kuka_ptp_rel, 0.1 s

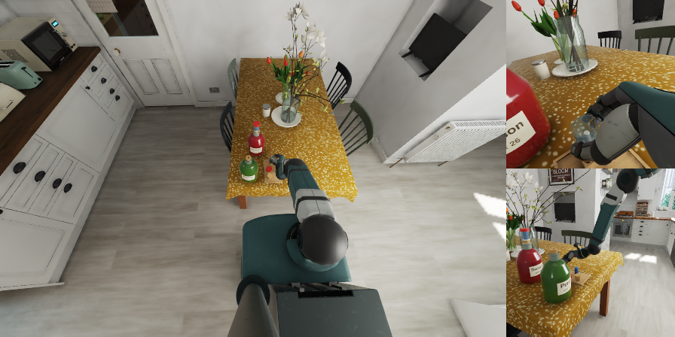R joints 3 114 47 -41 64, 709 1 85, 59 51 -63, 66 -76 0, 33, tips 15 20 124, 21 67 126, 4 69 125. Torso joints 981. Camera 7 171 1149, 50 -1 -87, -3 -100 0

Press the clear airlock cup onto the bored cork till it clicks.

GRIP(18.4)
SET_index({index_x 0.1, index_y -1.0, index_z -0.7})
